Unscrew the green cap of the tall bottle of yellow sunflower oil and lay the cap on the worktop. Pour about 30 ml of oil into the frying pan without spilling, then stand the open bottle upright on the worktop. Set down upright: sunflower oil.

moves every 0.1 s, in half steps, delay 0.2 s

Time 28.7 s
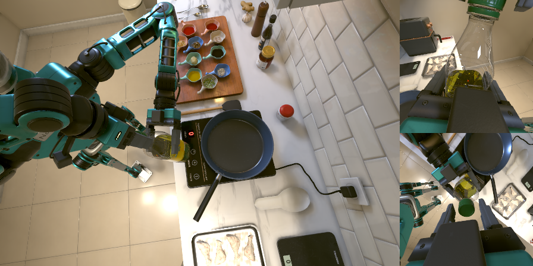C572 R457604282526596504584480449055e373562256 L464633278494524403404525513078e461626404

hold
R500500500
hold
hold
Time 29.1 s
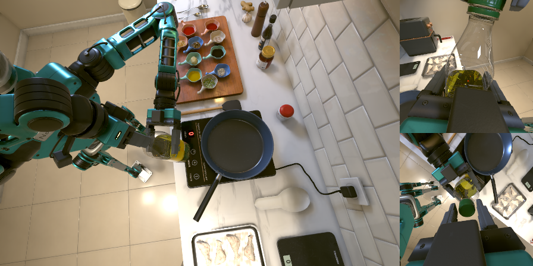C572 R457604282526596504584480449036e373562256 L464633278494524403404525513078e461626404

hold
hold
hold
R498498501487458498500
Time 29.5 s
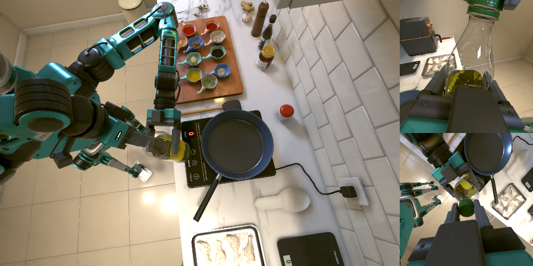C572 R457604282526597505584480449035e373562256 L464633278494524403404525513078e461626404

R498498501475414495500
R498500499472396496500
R499500496470394497500 L495498497500506500500
R499498498470396497500
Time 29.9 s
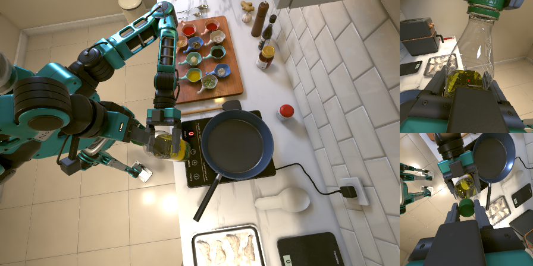C572 R457604283526596505596474488035e374562254 L464633278496524403404526511078e460626405

R500498500471398494500
R500500500473398494500 L497498503
R502500499474398495500
R502498499474400495500
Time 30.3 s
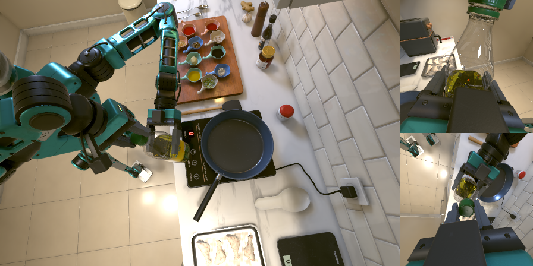C572 R456604282526597504573478565035e377566248 L464633278493523403404525513078e461626404

R502498499473400494500
R500498500473398494500e507510488
R502500499473398494500
R502500501473398494500
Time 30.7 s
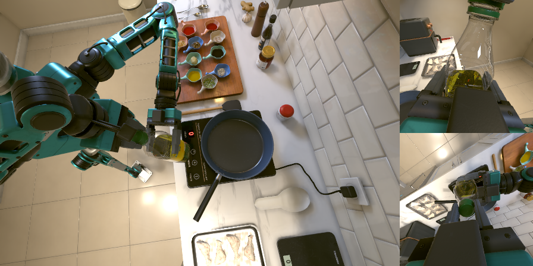C572 R456604282525597504505495600035e381570244 L464633278493523403404525513078e460626404

R502500501473398494500
R501500502473400494500
R501500502473400494500
R501500504473398494500
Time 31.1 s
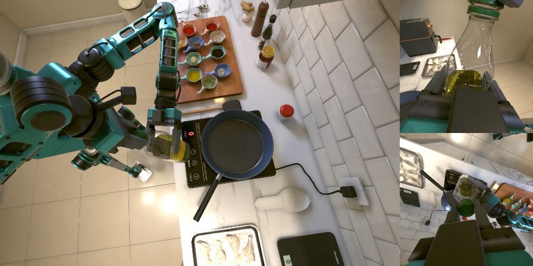C572 R456604282525597504433515573035e383573242 L464633278493523403404525513078e460626404

R503500503474398495500
R501500504474398495500e507510496
R501500504475398495500
R499500504475398495500
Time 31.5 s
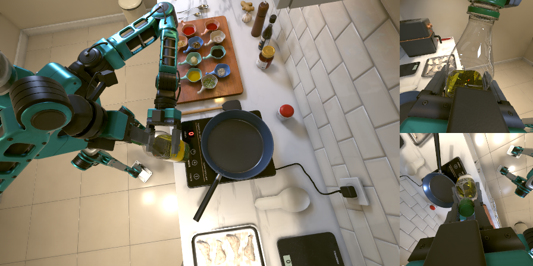C572 R456604282525597503403525502035e386576240 L464633278493523403404525513078e460626404

R499500504474398495500
R499500504474396495500
R499500504474398495500
R499500502474398495500
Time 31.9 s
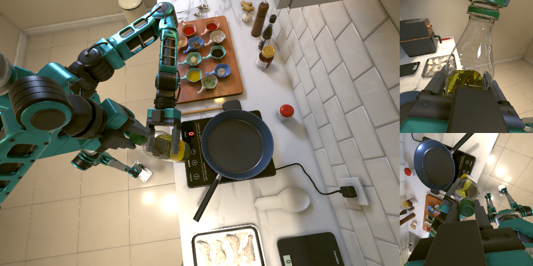C572 R456604282526597503432521429035e388579239 L464633278493523403404526513078e460626404

R499500502476404497500
R498494501485442498500
R496488501
R496490501499496498500
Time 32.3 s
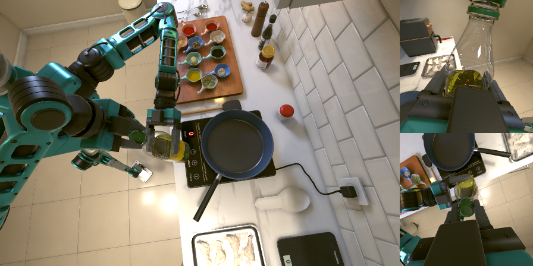C572 R456603282526597504499505400035e390582238 L464633278493524403404526513078e460626404

hold
R500500500500500500500
hold
R498498501
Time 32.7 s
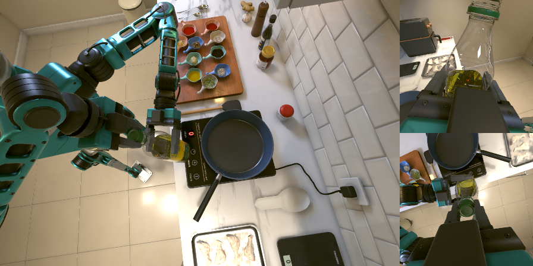C572 R456602282526596504501504400035e390581238 L464633278493524403404526513078e460626404

R496492499
R496484499
R493472496500502500500
R491462490 L501496502
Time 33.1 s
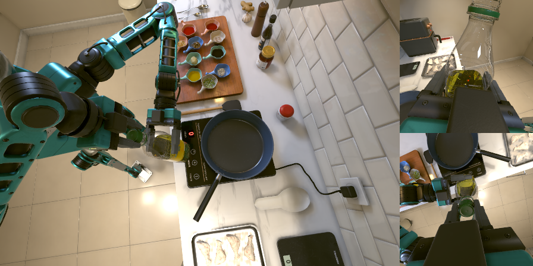C572 R456601282526596504500504400035e390581238 L464633278493524403404526513078e460626404

R496462474500506500500 L507494504499496498500
R506472456502512501500 L519492509499490498500
R518496442502518501500 L538486516499482498500
R529522437503524503500 L556482525499474496500
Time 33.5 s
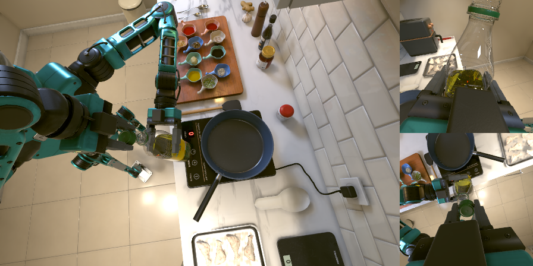C572 R455593278526596504497505400035e388578240 L465633279496524403404526511078e460626405

R539548444505532503500 L570478531499468496500
R547568454505534503500 L577474535499464496500
R547578461503534503500e518530490 L581472538498464494500
R544582466505536503500 L581474540498464494500
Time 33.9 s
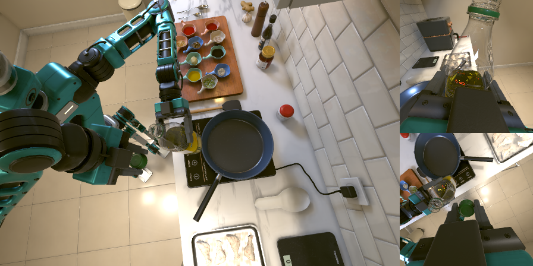C572 R462600265524597502476508403035e390581238 L478629284517523404404528490078e457625409

R534586469504534501500 L581474540498462494500
R526592467504530501500 L581474538499462496500
R515596466503526503500 L579474541499462496500
R505598469503522503500 L577476541500462494500
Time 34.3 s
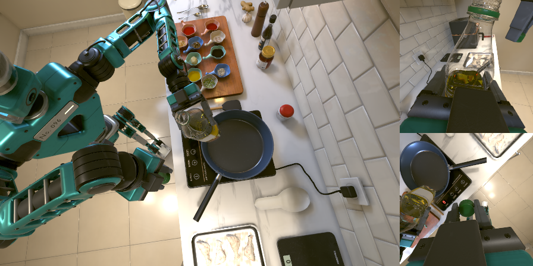C572 R471619257522597499452510413035e394589234 L497624293544522413412531464078e454625411

R501600468502520501500 L577486541503466491500
R498602467504522501500 L575498540509470487500
R499602469504522501500 L572516539514474483500
R499600469502520501500 L570528537518476482500
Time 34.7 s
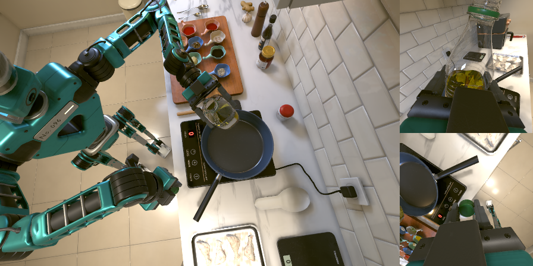C572 R473645249520598498435511425035e394602224 L516621304569520430429538440078e455625410

R498600467503522503500 L568538538521478479500
R499602469503522503500 L566542538525480478500
R501600468502520501500 L566546538527480477500
R500594471502518501500e498528494 L565544537525482478500e513500488
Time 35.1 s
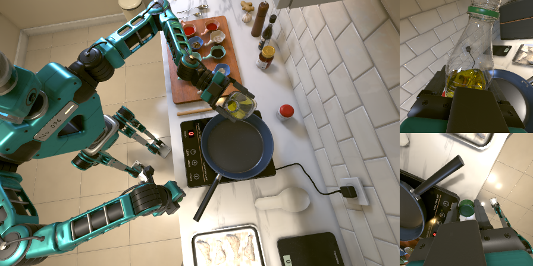C572 R473665243518598497425512435035e394610220 L530628311581518444445554436078e456626409

R499584475502516501500e501536496 L559538534523484480500
R503570482502512499500 L549528529520484483500
R503556491 L531524520515488487500
R505544494500502500500 L518512511510494491500
